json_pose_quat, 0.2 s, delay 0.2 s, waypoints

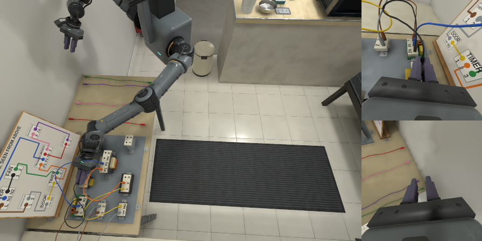R 508 -181 295, 63 4 -77, 47 -81 34, 23. L 844 410 72, 75 50 -44, 56 -83 1, 10. Base. Camera 519 815 986, -27 -35 -90, -78 63 -1
{"right": {"position": [0.508, -0.181, 0.295], "rotation": [0.084, 0.894, 0.293, 0.328], "gripper": 0.023}, "left": {"position": [0.844, 0.410, 0.072], "rotation": [0.151, -0.813, -0.248, -0.506], "gripper": 0.010}, "base": [0.000, 0.000, 0.000]}

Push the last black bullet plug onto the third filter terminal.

{"right": {"position": [0.506, -0.182, 0.294], "rotation": [0.085, 0.894, 0.294, 0.327]}, "left": {"position": [0.839, 0.407, 0.052], "rotation": [0.148, -0.818, -0.247, -0.498], "gripper": 0.000}}
